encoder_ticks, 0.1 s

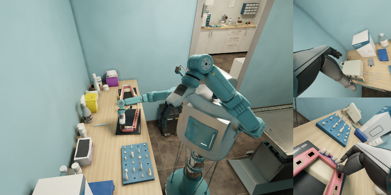R joints -9 58 23 65 92 -79 -82, 305 -593 73, -3 -3 -100, 71 70 -4, 1, tips 15 34 124, 16 57 125, 7 44 68. L joints 139 -15 -66 19 71 -102 33, 485 -5 693, 8 0 -100, -100 0 -8, 96, tips 15 12 123, 21 -106 124, 4 -106 125. Torso joints 488. Base. Camera 873 234 1108, -59 -56 -58, -69 73 -1
1946,2706,2306,2789,3092,1149,1113,1,15,34,124,16,57,125,7,44,68,3625,1879,1293,2266,2853,884,2427,96,15,12,123,21,-106,124,4,-106,125,488,0,0,2048

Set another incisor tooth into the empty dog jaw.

1944,2706,2308,2791,3093,1148,1115,2,15,33,124,16,58,125,7,44,68,3625,1879,1293,2267,2853,884,2427,96,15,12,123,21,-106,124,4,-106,125,488,0,0,2048
